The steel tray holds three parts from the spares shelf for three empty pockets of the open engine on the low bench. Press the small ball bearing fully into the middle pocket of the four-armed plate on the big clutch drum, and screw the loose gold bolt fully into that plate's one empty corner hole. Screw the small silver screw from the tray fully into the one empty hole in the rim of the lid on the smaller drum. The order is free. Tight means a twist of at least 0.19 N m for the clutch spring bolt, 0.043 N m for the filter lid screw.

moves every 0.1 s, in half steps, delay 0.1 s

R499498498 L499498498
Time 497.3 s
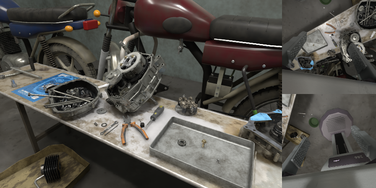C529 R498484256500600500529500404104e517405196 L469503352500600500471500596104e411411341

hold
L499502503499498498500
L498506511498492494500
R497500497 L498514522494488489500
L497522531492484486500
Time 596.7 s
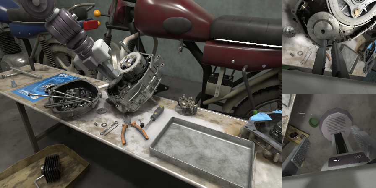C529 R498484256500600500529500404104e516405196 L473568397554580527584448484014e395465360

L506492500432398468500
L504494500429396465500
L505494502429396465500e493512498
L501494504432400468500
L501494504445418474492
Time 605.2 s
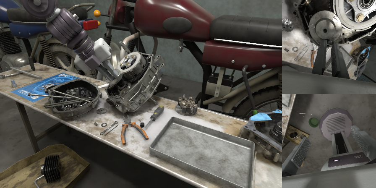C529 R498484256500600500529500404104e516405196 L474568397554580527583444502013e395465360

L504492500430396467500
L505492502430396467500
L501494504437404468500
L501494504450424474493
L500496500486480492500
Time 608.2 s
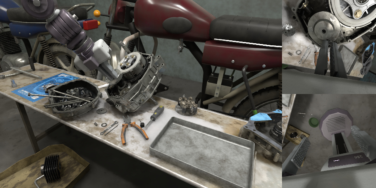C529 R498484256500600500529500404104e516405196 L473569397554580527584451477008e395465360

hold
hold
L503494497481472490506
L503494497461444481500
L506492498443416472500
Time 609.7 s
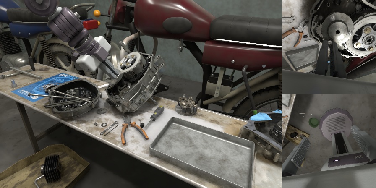C529 R498484256500600500529500404104e516405196 L475568397554580527552443564007e394466360

L494504496568602534500
L495502498563594530500
L496502500547572523507
L499498498513520506500
L504496499479466489500
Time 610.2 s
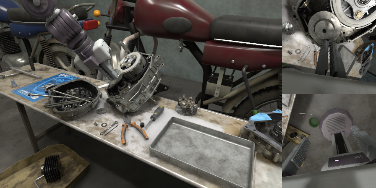C529 R498484256500600500529500404104e516405196 L473569397554580527584449482007e395465360

L504496499448422475500e493512498
L504498500435404469500
L504498500427394465500
L505496502429394465500
L503498503435406469500
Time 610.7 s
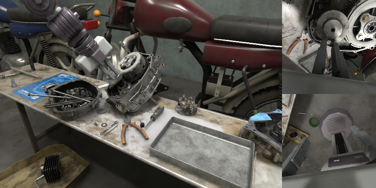C529 R498484256500600500529500404104e516405196 L475567398554580528556442559013e394466360

L503498501450428476493
L501500497485478493500
L500502494521532511500
L498502494550576524500
L495502493565596531500
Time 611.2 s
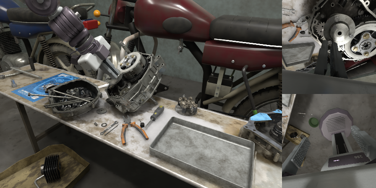C529 R498484256500600500529500404104e516405196 L475567398553580527537449577008e394467360

L494504496570604533497
L494504496570604533500
L493502498563592530500
L496500500549570522506
L497498499514520508500e500506500
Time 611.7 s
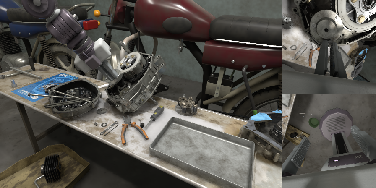C529 R498484256500600500529500404104e516405196 L474569397554580527584446492008e395465360

L501496497477466490500
L504494499448424475500
L504492500435404469500
L505492502430396467500
L505492502432396466500
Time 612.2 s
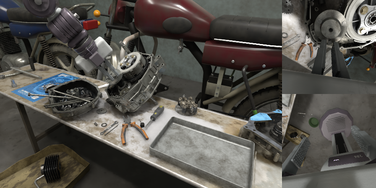C529 R498484256500600500529500404104e516405196 L475568397554580527568440542014e394466360

L503494503437406470500
L501496502453428477492
L500498500487482494500
L498500494523534510500
L497500493552576523500e498504501
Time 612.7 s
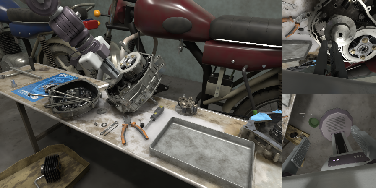C529 R498484256500600500529500404104e516405196 L475567398553580527526454585009e394466360

L495502493565596531500
L493502494570604533500
L492502497571604535497
L492502497563592532500
L495500498548572525506
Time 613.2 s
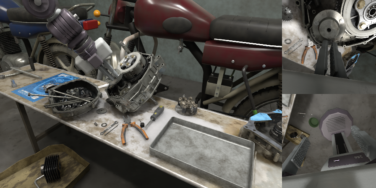C529 R498484256500600500529500404104e516405196 L474569397554580527582443508008e394466360

L499498498513520506500
L501494497478466487500
L504492499450424474500
L506492500435404469500
L504492500429396465500
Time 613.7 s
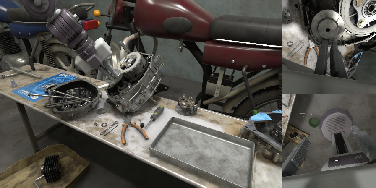C529 R498484256500600500529500404104e516405196 L474568397554580527577441522011e395465360

L503492503432396466500
L501494504437406470500e493512498
L501494504453430477492
L500496500486482492500
L499500496523534510500
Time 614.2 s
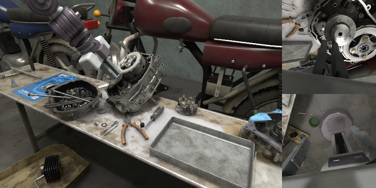C529 R498484256500600500529500404104e516405196 L475567398554580527520456588010e394467360

L495502493552576525500
L495502493565596531500
L493504494570604533500
L492504497570602533500
L493502498563592532500
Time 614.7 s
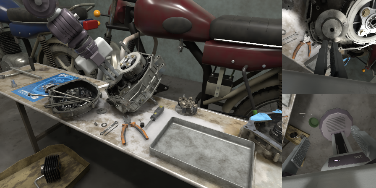C529 R498484256500600500529500404104e516405196 L474568397554579527575440527009e394466360

L493502498550574526500
L496500500532544516500
hold
L499498498503504501500
hold
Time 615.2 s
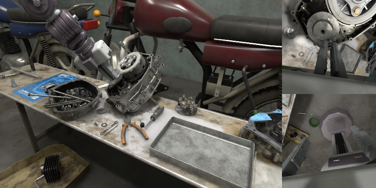C529 R498484256500600500529500404104e516405196 L474569397554580527584452475009e395465360

hold
hold
L501496497482474492505
L504494499463446482500
L504492499447420473500
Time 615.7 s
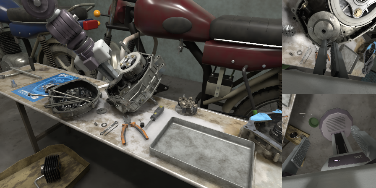C529 R498484256500600500529500404104e516405196 L474569397554580527584448488013e395465360

L504492500437406468500
L504492500430396467500e493514498
L505492502430396467500e497510499
L503492503437406470500e496512500
L499496503453430477493e500504500
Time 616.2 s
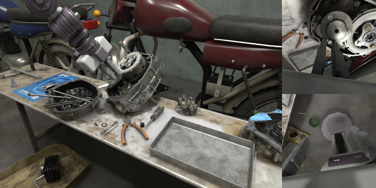C529 R498484256500600500529500404104e516405196 L475567398554580527541447574014e394467360

L501496502486480492500
L499502496523534510500
L499502492552576525500
L497502493565596531500
L495504493568604534500
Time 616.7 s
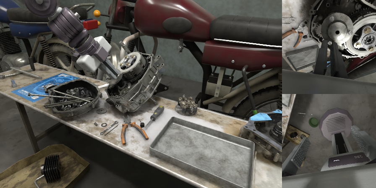C529 R498484256500600500529500404104e516405196 L475568398554580528552443564009e394466360

L493504494568602534500
L494502496563592530500
L495502498547570523504
L499498496513520506500
L501496497479468489500
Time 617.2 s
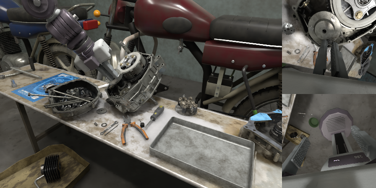C529 R498484256500600500529500404104e516405196 L474569397554580527584449483013e395465360

L504492499450424476500e493512498
L504492500435404469500e493514498
L505492502430396467500e500510500
L503494503430396467500e503506501
L503494503439408469500
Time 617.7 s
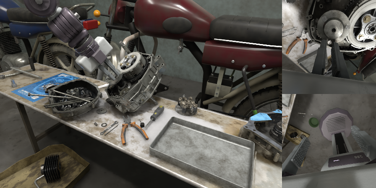C529 R498484256500600500529500404104e516405196 L475568397554580527556442560013e394466360

L501492504455430476493
L498496501487480494500
L499500496521534511500
L498502494550576524500
L495504493565596531500
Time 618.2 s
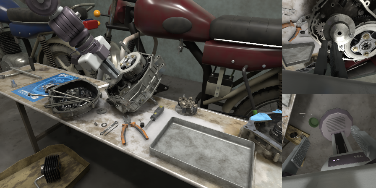C529 R498484256500600500529500404104e516405196 L475567398554580527537449578009e394467360

L493504494570604533500
L492504497570604533500
L493502498563592530500
L496502500550570524504
L497498499514518508500
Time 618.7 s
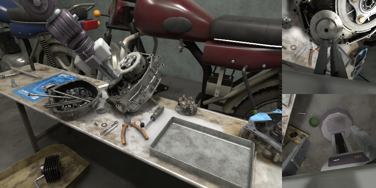C529 R498484256500600500529500404104e516405196 L474569397554580527584446492009e395465360

L501496497477468490500
L504494499450426474500e496512500
L504494500437404468500
L506492500432396466500
L503492503430398467500
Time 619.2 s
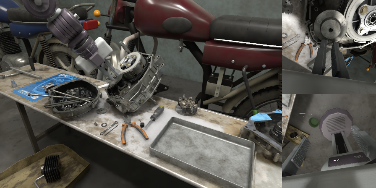C529 R498484256500600500529500404104e516405196 L475568397554580528568440541013e394466360

L503494503437408468500
L501494504453430477493
L501496497487480494500
L499498496521532511500
L495502493550576524500
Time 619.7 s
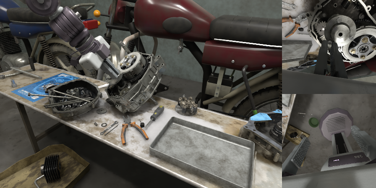C529 R498484256500600500529500404104e516405196 L475567398553580527526454585008e394467360

L495502493565596531500
L493504494571604535497
L492504497570602533500e505502502
L493502498563592530500
L495500498547570523506
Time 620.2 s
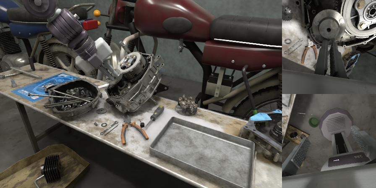C529 R498484256500600500529500404104e516405196 L474569397554580527581442508008e395465360

L497498499514520508500
L502496499479468489500
L504492499450424474500
L504492500435404469500
L505492502430396467500
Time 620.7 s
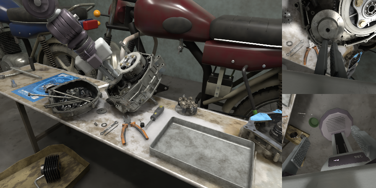C529 R498484256500600500529500404104e516405196 L474568397554580527577440522011e395465360

L505494502432398466500e496512500
L503494503439408469500
L501494502453430477493
L497498499487482494500
L499500496521534511500
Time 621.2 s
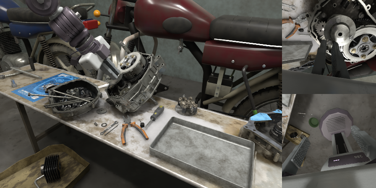C529 R498484256500600500529500404104e516405196 L475567398553580527520456588012e394467360

L497502493552576525500
L495502493565594531500
L493504494570604533500
L494504496568604534500
L492502497561592531500
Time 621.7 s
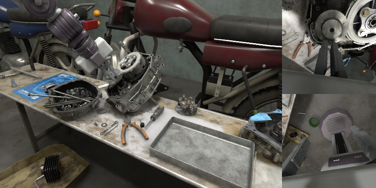C529 R498484256500600500529500404104e516405196 L474568397554580527575440528008e395466360

L495502498550574526500
L497500499531544514500
L499498498513518506500
hold
L499498498500500500500
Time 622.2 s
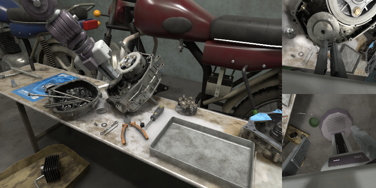C529 R498484256500600500529500404104e516405196 L474569397554580527584452476008e395465360

hold
hold
L501496497484476491505
L503494497466448483500e493512498
L504494499445420474500
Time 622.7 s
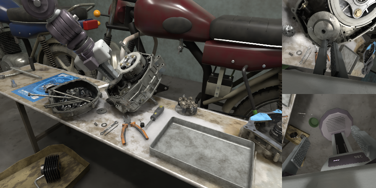C529 R498484256500600500529500404104e516405196 L474569397554580527584447488013e395465360

L506492500437406468500
L503492503430396467500
L505492502432398466500
L504492505439408469500
L501496502453430477493
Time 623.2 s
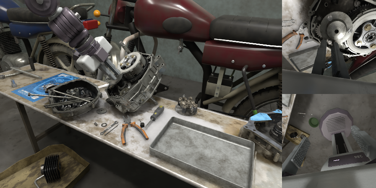C529 R498484256500600500529500404104e516405196 L475567398554580527542447574014e394467360

L500498500487482494500
L499500496521532511500
L497502493550574524500
L495502493563594530500
L493504494570604533500
